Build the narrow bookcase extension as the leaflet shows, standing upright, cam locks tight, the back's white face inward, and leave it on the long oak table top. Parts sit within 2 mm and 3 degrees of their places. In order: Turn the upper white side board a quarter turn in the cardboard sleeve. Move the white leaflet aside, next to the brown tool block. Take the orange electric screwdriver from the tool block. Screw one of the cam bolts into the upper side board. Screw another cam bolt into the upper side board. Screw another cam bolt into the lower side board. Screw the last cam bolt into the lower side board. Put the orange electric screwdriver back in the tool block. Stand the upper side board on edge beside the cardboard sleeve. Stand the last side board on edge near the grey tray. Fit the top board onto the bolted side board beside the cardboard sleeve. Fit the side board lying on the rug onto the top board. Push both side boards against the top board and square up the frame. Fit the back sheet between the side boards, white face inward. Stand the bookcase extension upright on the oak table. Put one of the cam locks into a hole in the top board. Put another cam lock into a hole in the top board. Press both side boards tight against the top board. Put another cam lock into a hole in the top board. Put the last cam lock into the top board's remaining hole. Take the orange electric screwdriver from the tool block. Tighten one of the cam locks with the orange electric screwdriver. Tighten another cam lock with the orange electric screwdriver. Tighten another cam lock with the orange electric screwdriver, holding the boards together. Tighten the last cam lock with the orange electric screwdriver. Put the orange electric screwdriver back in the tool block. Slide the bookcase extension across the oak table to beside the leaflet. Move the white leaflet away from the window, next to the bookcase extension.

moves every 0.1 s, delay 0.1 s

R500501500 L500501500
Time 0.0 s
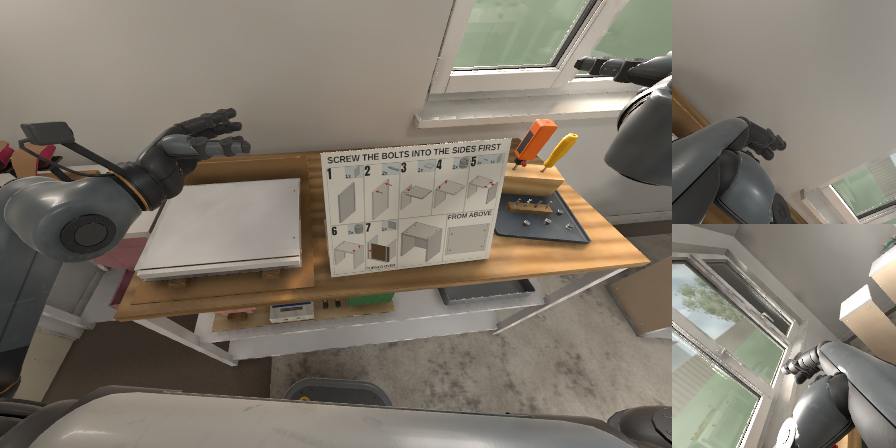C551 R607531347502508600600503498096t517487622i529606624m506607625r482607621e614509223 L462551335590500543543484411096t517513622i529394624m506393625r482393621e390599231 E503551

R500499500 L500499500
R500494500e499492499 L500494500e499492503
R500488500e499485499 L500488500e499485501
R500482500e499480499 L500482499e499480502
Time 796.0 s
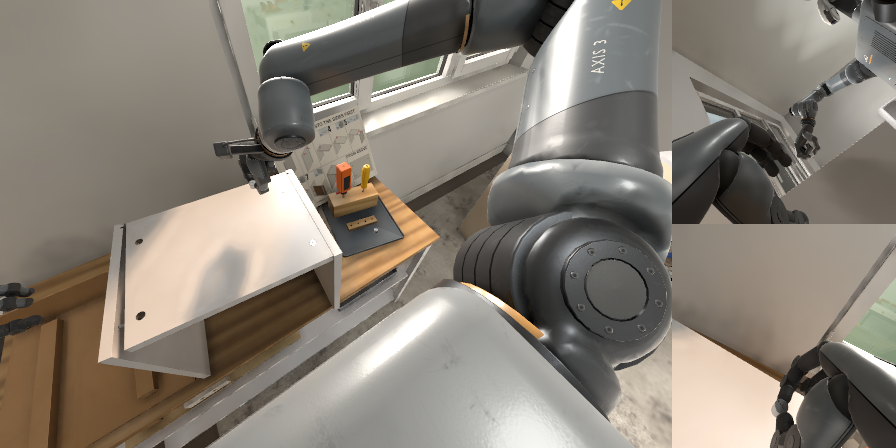C553 R456591342479597488449500586002t517532607i525556609m506545563r486543557e565516330 L372601279571550549459586472049t517486623i527420625m506420624r487460567e380562196 E467554

R452501480500488501500e457499508
R451501479500488501500e457501506
R451501479500488501500e457504503
R451502480500488501500e458507501
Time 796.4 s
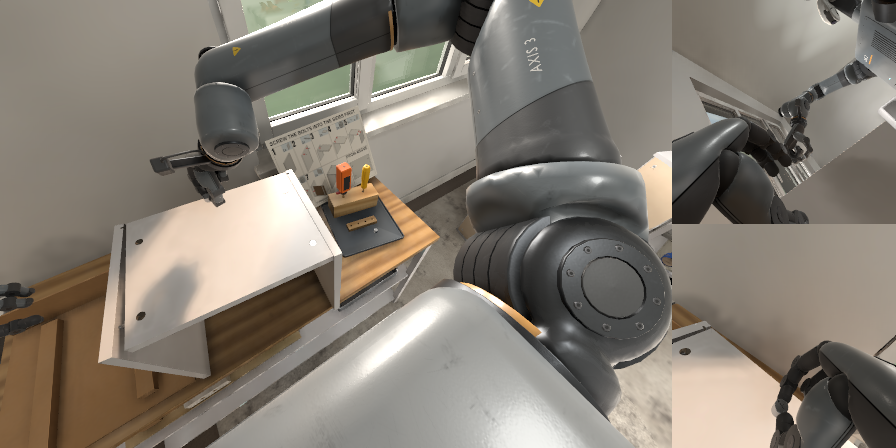C554 R435592333482597484434500575002t517532607i525556609m506545563r486543557e545515334 L372601279571550549459586472049t517486623i527420625m506420624r487460567e380562196 E467554

R451502481500488501500e459509500
R453503482500488501500e460512498
R459507484500488501500e465516498
R467513488500489500500e471518498
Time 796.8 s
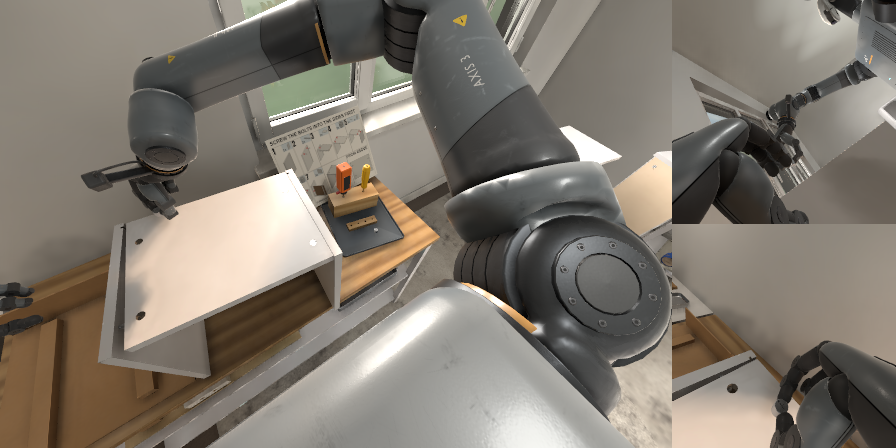C553 R414592325485597481422500562002t517532607i525556609m506545563r486543557e526519334 L372601279571550549459587472049t517486623i527420625m506420624r487460567e380562196 E467554

R477515492500491501500
R487515496500494501500
R495509499
hold
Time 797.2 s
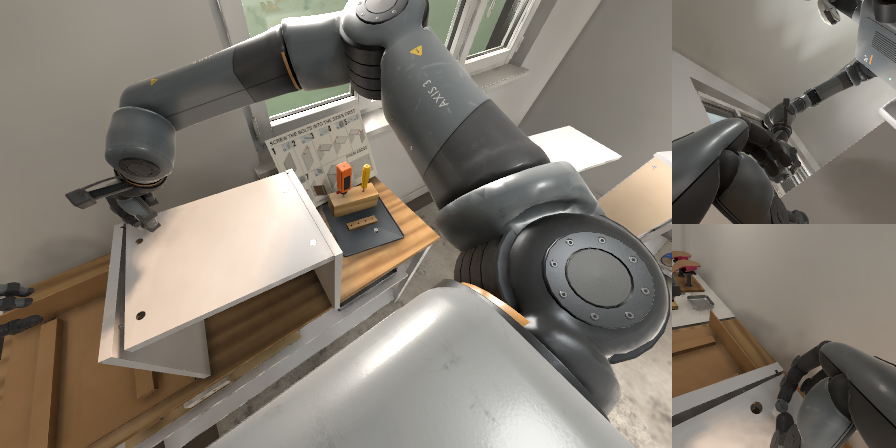C554 R405598321488597479415500552002t517532607i525556609m506545563r486543557e516527333 L372601279571550549459587472049t517486623i527420625m506420624r487460567e380562196 E467554

hold
hold
hold
R501501501
R501501502
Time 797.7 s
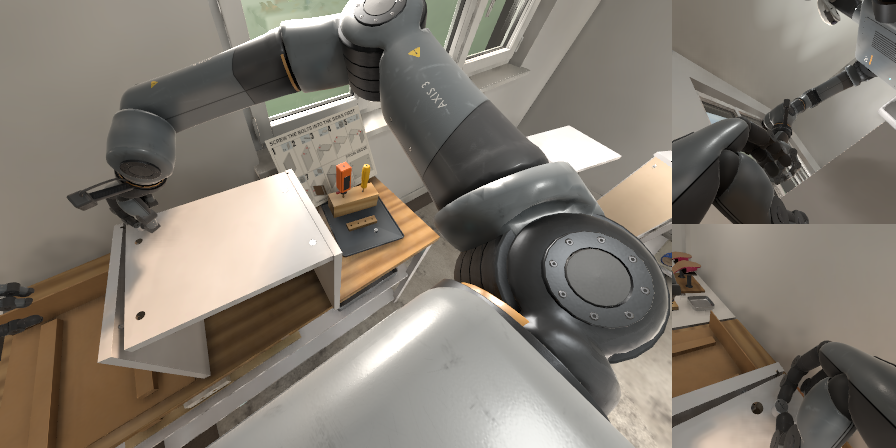C553 R404598321487597479415500553002t517532607i525556609m506545563r486543557e515528333 L372601279571550549459587472049t517486623i527420625m506420624r487460567e380562196 E467554

hold
hold
hold
R496504495500498500500
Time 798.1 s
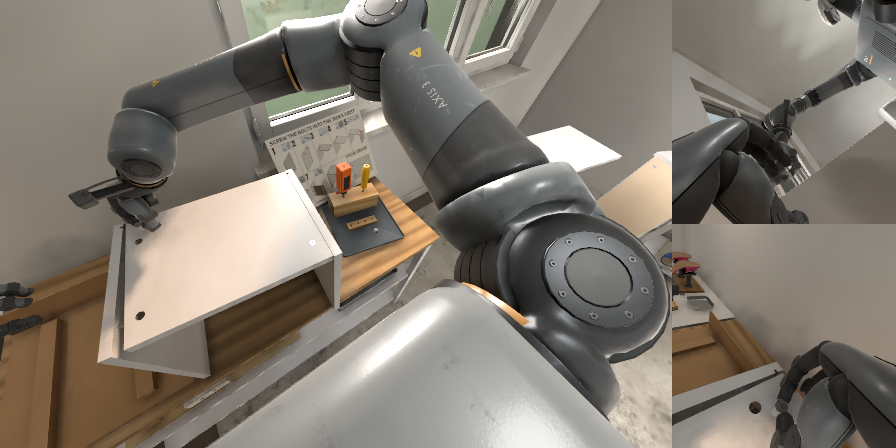C554 R405598322487597479415500553002t517532607i525556609m506545563r486543557e516528333 L372601279571550549459587472049t517486623i527420625m506420624r487460567e380562196 E467554

R492507491
R491509490500498500500
R492510491500498500500
R495510495
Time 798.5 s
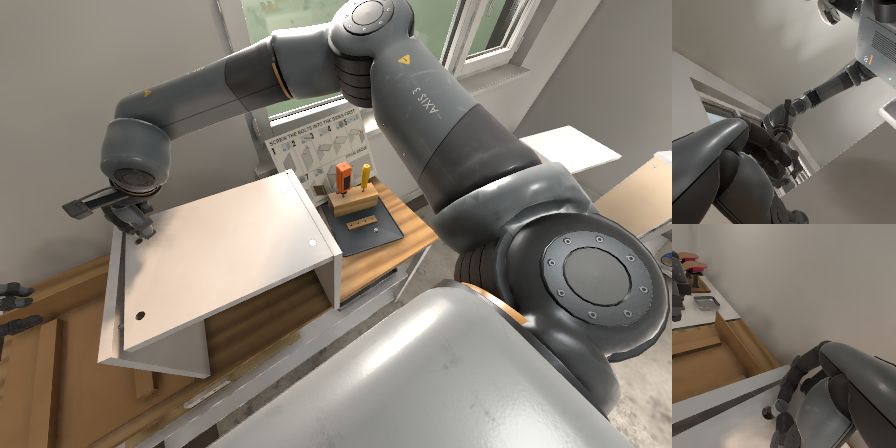C553 R402601318488597479413500550002t517532607i525556609m506545563r486543557e513529333 L372601279571550549459587472049t517486623i527420625m506420624r487460567e380562196 E467554

R499509498
hold
R501502500t503507498
hold
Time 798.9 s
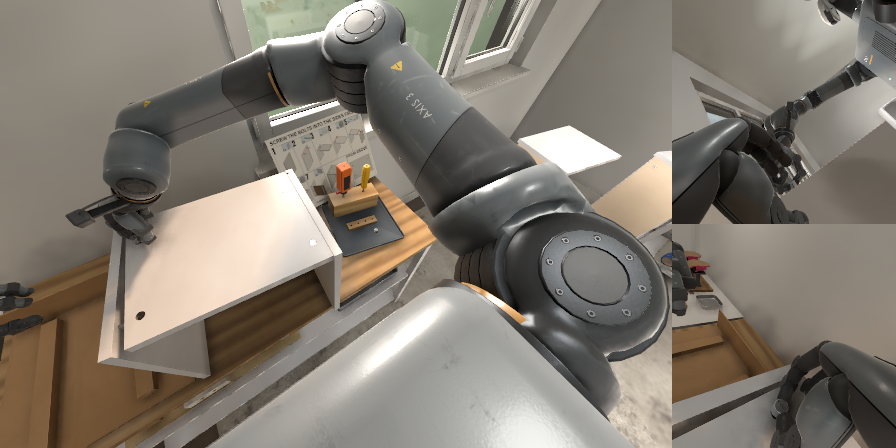C554 R401604317488597479413500550002t517532607i525556609m506545563r486543557e511531332 L372601279571550549459587472049t517486623i527420625m506420624r487460567e380562196 E467554

hold
R500503500
R500504501
R500505501
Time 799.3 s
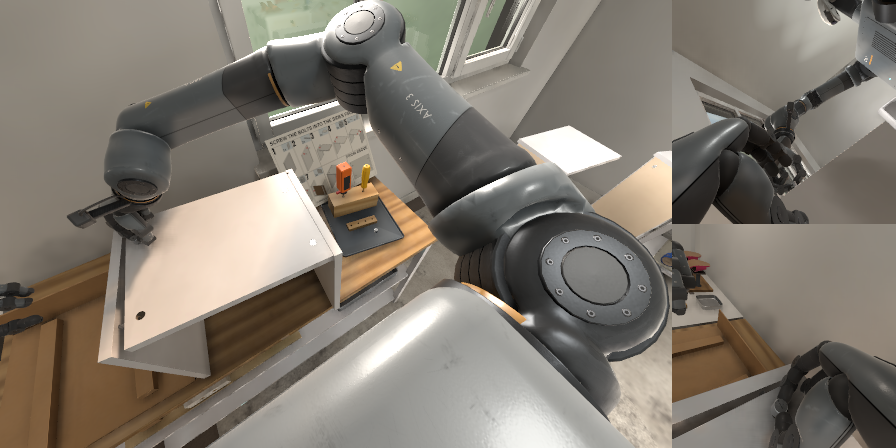C553 R401604318488597479413500550002t517532608i525556609m506545563r486543557e511531332 L372601279571550549459587472049t517486623i527420625m506420624r487460567e380562196 E467554

R500505500
hold
hold
hold
hold
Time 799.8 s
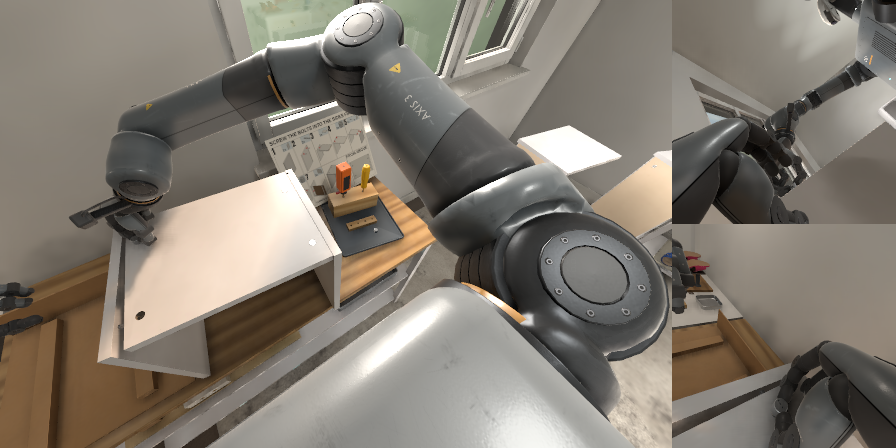C553 R400605318488597479413500550002t518532608i525556609m506545563r486543557e510532332 L372601279571550549459587472049t517486623i527420625m506420624r487460567e380562197 E467554

R501503500
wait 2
R501504499
R501505499
hold
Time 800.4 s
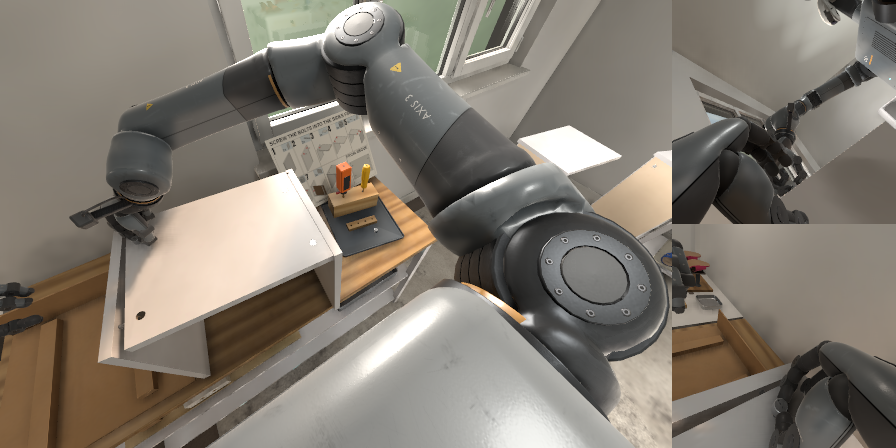C553 R401605318488597479413500550002t517532608i525556609m506545563r486543557e511531332 L372601279571550549459587472049t517486623i527420625m506420624r487460567e380562196 E467554

hold
R500503500
R501502500
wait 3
R500501499
R500500499
hold
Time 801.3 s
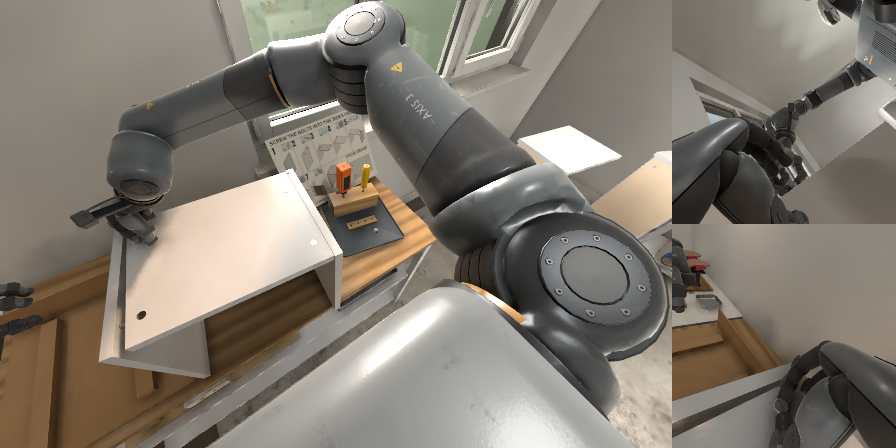C554 R401604318488597479413500550002t517532608i525556609m506545563r486543557e511531332 L372601279571550549459587472049t517486623i527420625m506420624r487460567e380562196 E467554

hold
hold
R501499501
R501498502
R500498501
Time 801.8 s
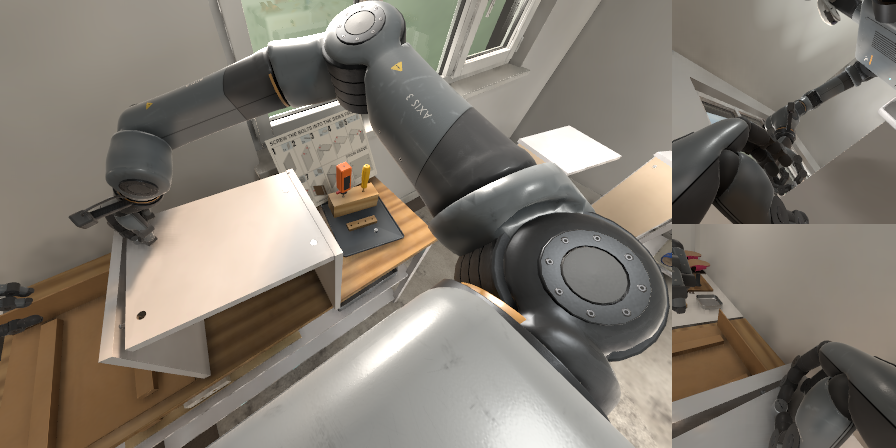C553 R401604318488597479413500550002t518532608i525556609m506545563r486543557e511531332 L372601279571550549459587472049t517486623i527420625m506420624r487460567e380562196 E467554

hold
R500501500
hold
hold
R501503500
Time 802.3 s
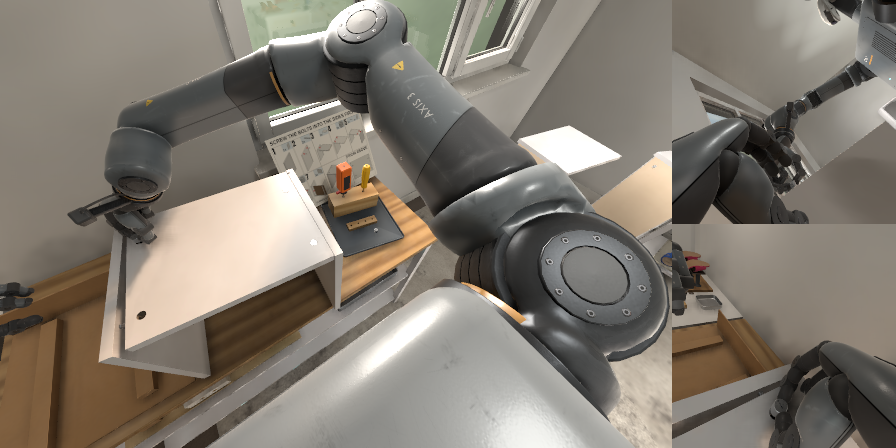C553 R401603318488597479413500550002t518532608i525556609m506545563r486543557e511531332 L372601279571550549459587472049t517486623i527420625m506420624r487460567e380562196 E467554

R501504500
hold
hold
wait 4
R500503499
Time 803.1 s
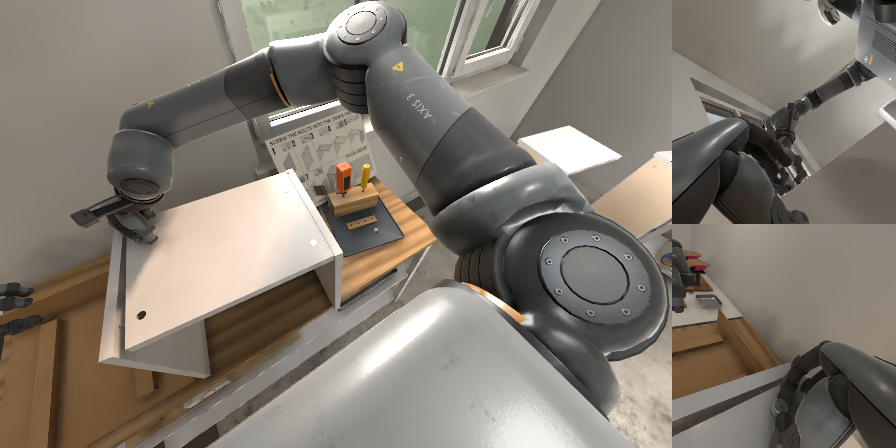C554 R401604318488597479413500550002t518532608i525556609m506545563r486543557e511531333 L372601279571550549459587472049t517486623i527420625m506420624r487460567e380562196 E467554

hold
R500503500
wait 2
R501502500t501503498i500497498
Rt500500501i500499500
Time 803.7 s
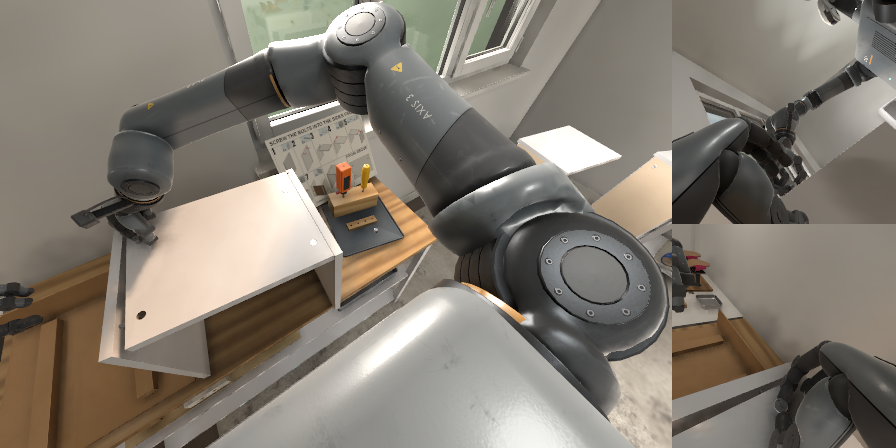C553 R401604318488597479413500550002t518532608i525556609m506545563r486543557e511532333 L372601279571550549459587472049t517486623i527420625m506420624r487460567e380562196 E467554

Rt500499500i500501500
Rt500498500i500502500
R500502500t500497500i500503500
Rt500496500i500503500
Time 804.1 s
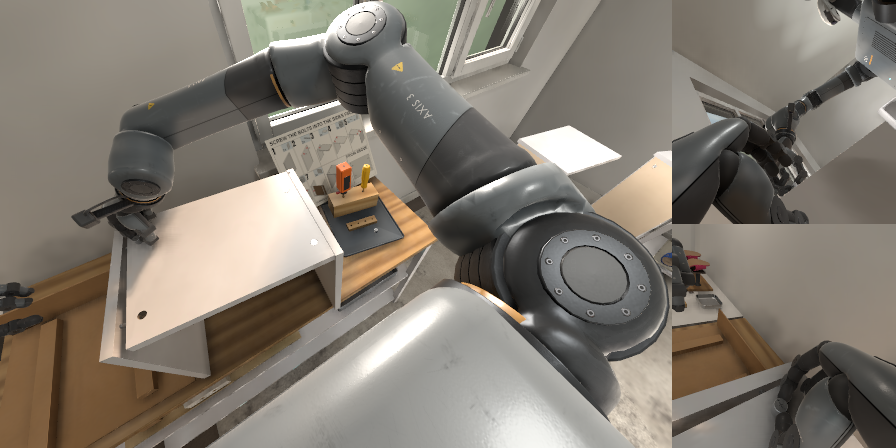C553 R401605318488597479413500550004t517531607i525558609m506545563r486543557e511531333 L372601279571550549459587472049t517486623i527420625m506420624r487460567e380562196 E467554

R500501500t500494501i500504500
hold
Rt500495501
hold
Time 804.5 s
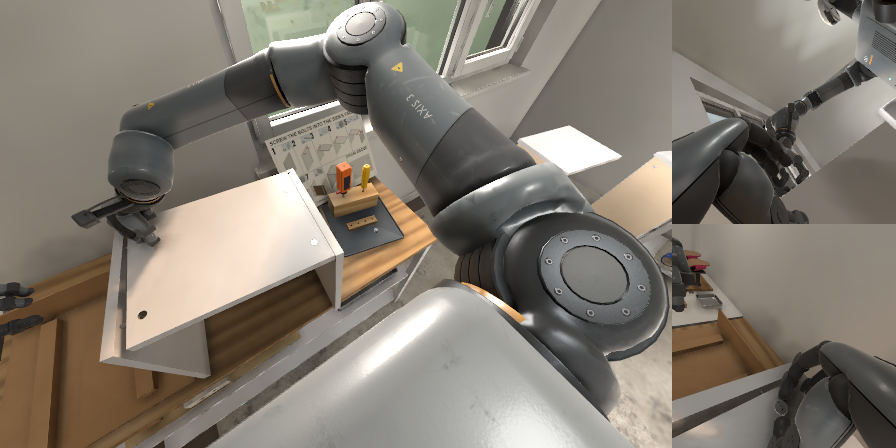C554 R401605318488597479413500550010t518527608i525562609m506545563r486543557e511532333 L372601279571550549459587472049t517486623i527420625m506420624r487460567e380562196 E467554

hold
Rt500499500
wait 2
R500500500t500501500
R498495498
R497490496i500501500m500500501r500500501
